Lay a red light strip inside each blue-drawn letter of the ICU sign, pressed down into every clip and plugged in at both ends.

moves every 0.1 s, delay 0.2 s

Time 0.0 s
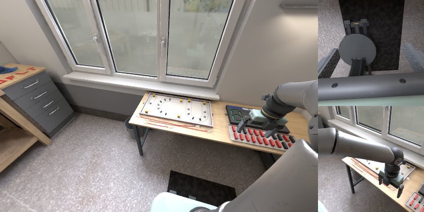C542 R608613328500600500597500477110e553521265

hold
B502500505
B507500517
B515500532
B522499547
B526498558
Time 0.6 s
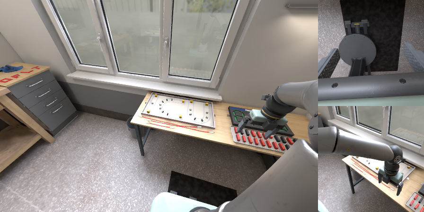C542 R608612328500600500597500476110e553521264

B528497565
B529496567
B528495565
B525494560
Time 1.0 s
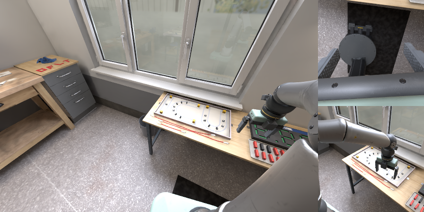C542 R608613328500600500597500477110e553521263

B520494550
B514494537
B507496521
hold
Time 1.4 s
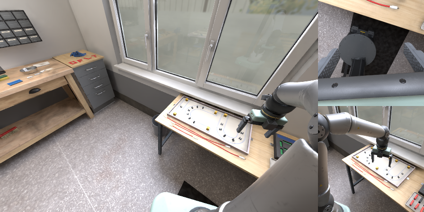C542 R608613328500600500597500477110e553521263

hold
hold
hold
hold
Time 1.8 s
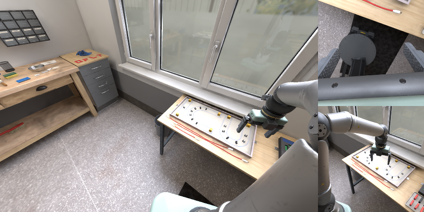C542 R608613328500600500597500477110e553521265

R500501500
R500506500e500506500
R500513500e500514500
R500520500e500519500
R500525500e501521501
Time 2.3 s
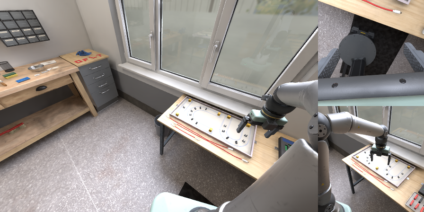C542 R608613328500600500597500477110e553521265

R500525500e501521501
R500522500e500520501
R500519500e500519500
R500518500e500519500
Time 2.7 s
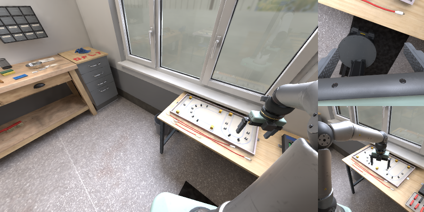C542 R608614328500600500597500477110e554521265

R500519500e500519500
R500518500e500519500
R500519500e500519500
R500516500e499519499
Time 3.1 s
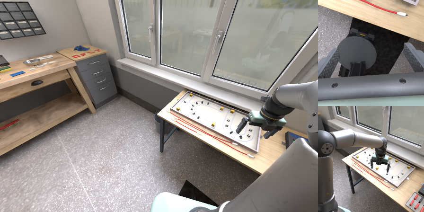C542 R608614328500600500597500477110e554521265

R500510500e499516498
hold
hold
hold
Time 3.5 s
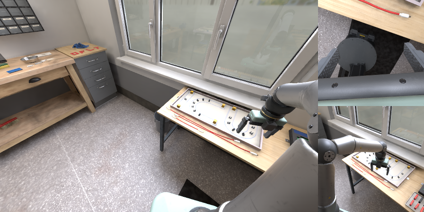C542 R608613328500600500597500477110e553521265

hold
hold
R487506514500495500460
R473511528500490500460
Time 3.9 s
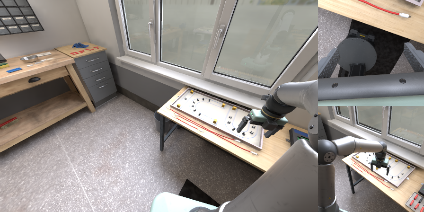C542 R608613328500600500597500477110e553521264

R464514537499488499460
R462515540500486499460
R459517542500485500460
R460516542500485500489
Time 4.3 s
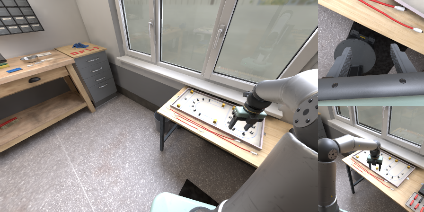C542 R596617341501600499600499491051e553522269

R460516542500486500500
R460516542500486500500
R460516542500485500500
R460516542500485500500
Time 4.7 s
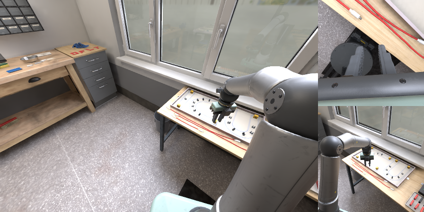C542 R578625360501600499599499514024e553526281

R460517542500486500500
R459517542500486500500
R460516541500485500500
R460516542500485500500
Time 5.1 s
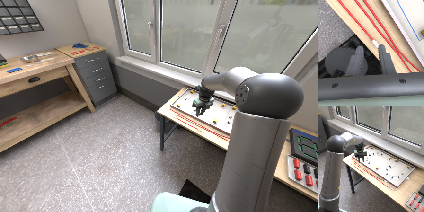C542 R560632379502600498593499536024e552533296

R460516542500486500500
R459516542500486500500
R460516541500485500500
R460517542500485500500
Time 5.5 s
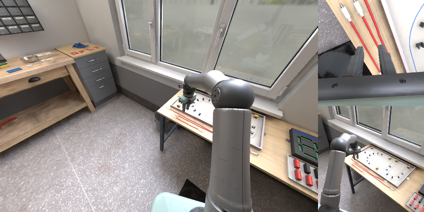C542 R542639397502600498583500556024e547545313

R460517542500486500500
R462517540500487500500
R470518532500491500500
R479519522501495500500
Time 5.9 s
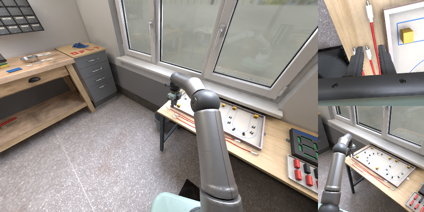C542 R524646416503600497568500573024e539565329

R490512511
hold
hold
R500500500
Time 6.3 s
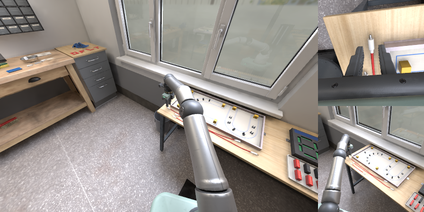C542 R517652424503600498563500578024e532583337

R500501500500500501494
R501506499501500502500
R503512498502500503500
R502517498
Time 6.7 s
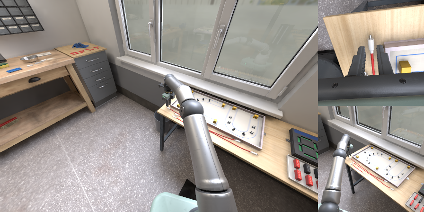C542 R517653424502600498563500578018e532583337

R501520499
R499515500
hold
hold
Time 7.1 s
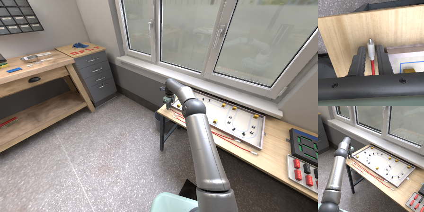C542 R517661423500600499563500578018e534582336

R500500500500500500482
hold
hold
hold
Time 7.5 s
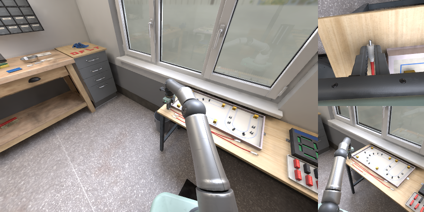C542 R517661423500600500563500578011e534582337

hold
hold
R500488500
R501476500
R502465500501502500500
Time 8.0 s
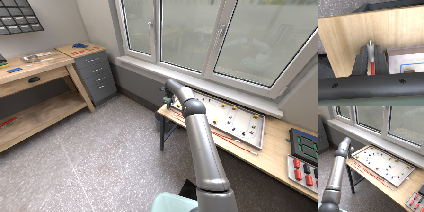C542 R517661423500600500563500578011e534582337

R506463501501506500500
R518468503502517499500
R530479504503528499500
R536489505504533499500
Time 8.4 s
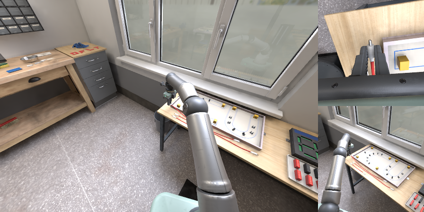C542 R519647423500600501566499575011e535577335

R538496506504534499500
R538499506504535499500
R538499506506535500500
R538499507507535500500
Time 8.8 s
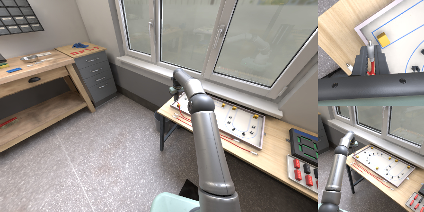C542 R533641425503600506593495536011e539572333

R537498508507534501500
R536498509507534502500
R537498510508534502500
R536498511508534503500
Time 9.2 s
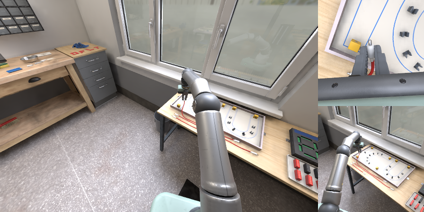C542 R550641428507599512598495482011e544570332

R535498511509534504500
R536498512510534504500
R535498513510533504500
R536499513511533505500
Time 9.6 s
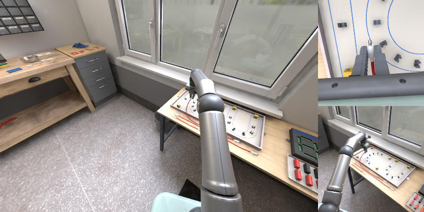C542 R566640433511597520576505435011e548573332

R537501512511533506500
R538502510511533507500
R540505509511533508500
R544508506512532508500
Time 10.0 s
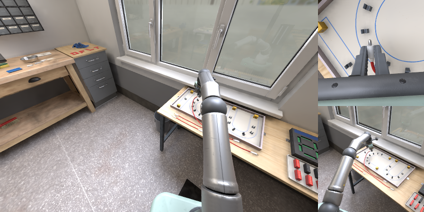C542 R582639439516595528533522408011e553578334

R546513502511531508500
R547516498510530509500
R547520495508528509500
R545522491506523507500
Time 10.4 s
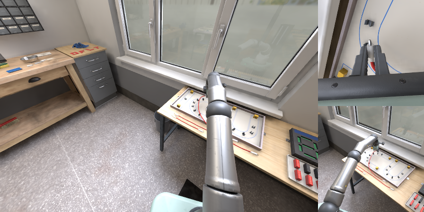C542 R602643441520592535482538409011e561584335

R539524489504517506500
R529522488500510504500
R519518489498504503500
R509510493498501501500
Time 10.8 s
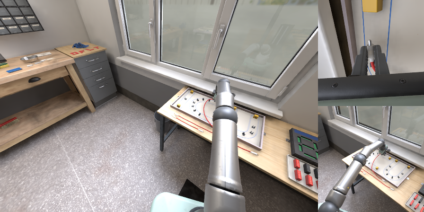C542 R621653437522591536447542426011e571592334

hold
hold
hold
hold
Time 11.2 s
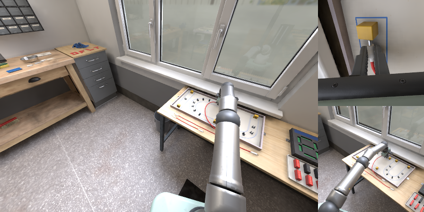C542 R626658434521592533444539427011e575596334

hold
hold
R502500500498501498500
R503499499497502496500
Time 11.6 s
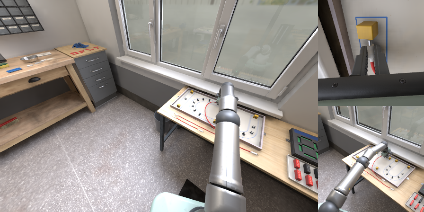C542 R626658434521592533444539427011e574596334

R503500499
R503499498
R503501497
R503500498
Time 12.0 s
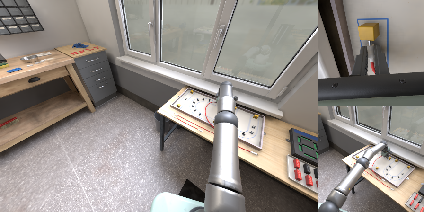C542 R627657434525592530444539427011e574599335

R506501496
R509500494
R511500493499501499500
R513501491
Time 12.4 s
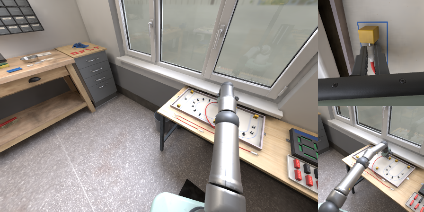C542 R628657433524592530444539427011e575596334

hold
R509501494
hold
hold
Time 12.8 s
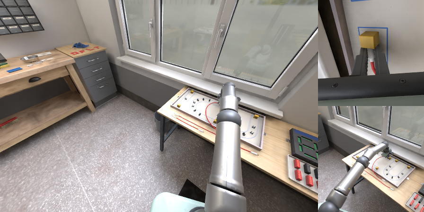C542 R630657432524592531444539427011e575594333

R505501497
R501501500499501498510
R501500501499501499505
R499498501
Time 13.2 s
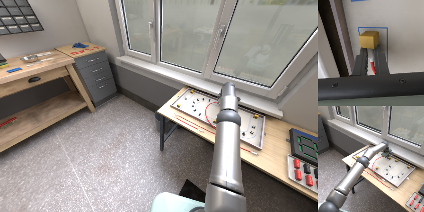C542 R629657432524592530444539427013e575595333

R497488496
R492476493500498499528
R486472495496491498500
R480476499492482496500
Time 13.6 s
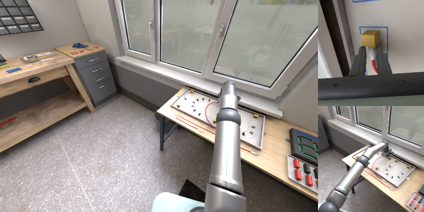C542 R629654431525592530444539427018e574593333

R473485500488473494500
R466492500485466493500
R463500501485463494500
R465503500486464495500
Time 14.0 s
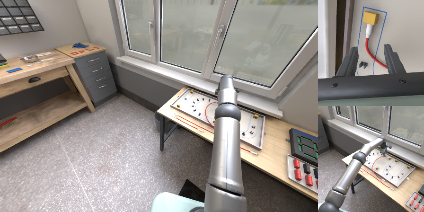C542 R619645430523594525474530408044e570585333

R472503500489471497500
R481503500492480498500
R491502499496490499500
hold
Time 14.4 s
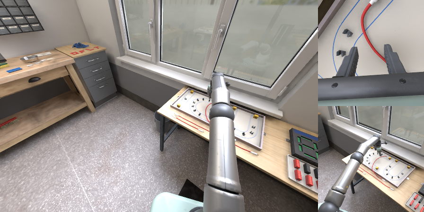C542 R605646431519597517522512403044e565587335

hold
R500500500500500500500
R500501500499498500471
R500505501498488499500
R500511502496477497500
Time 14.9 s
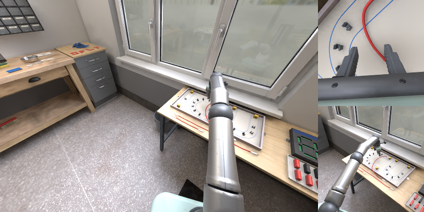C542 R603646430519597516528510404044e564587335

R500514502496473496500
R500516502497476497500
R502514502498486498500
R503515503499495499500
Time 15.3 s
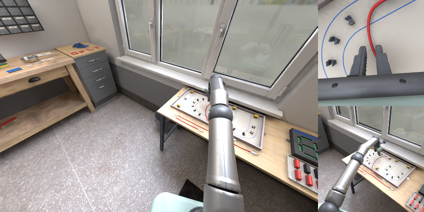C542 R603650431518597516554504416015e565589336

R503515503
R502513502
R501508501
R500503501500500500492
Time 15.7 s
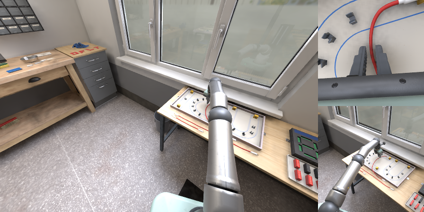C542 R604657432517597517565501424015e566595337

R500500500
hold
R500500500
R500498500500500500497
